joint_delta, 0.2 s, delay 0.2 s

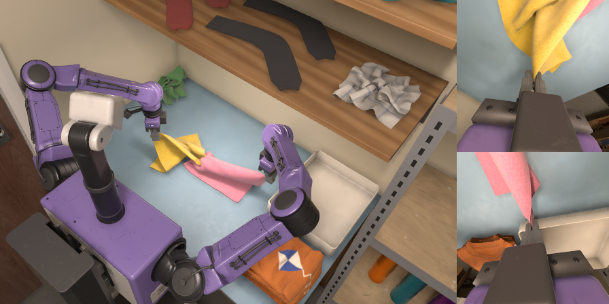R joints 127 29 46 90 -32 -84 -21, 549 -176 116, 0 -2 -100, 100 -5 0, 2. L joints 149 48 27 116 -40 -77 12, 451 270 104, 0 0 -100, -77 -63 0, 8. Torso joints 642. Base. Camera -196 -507 1189, 53 37 -76, 61 -79 4

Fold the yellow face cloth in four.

R500500500500500500500499 L498506502491502490474499 B500500500
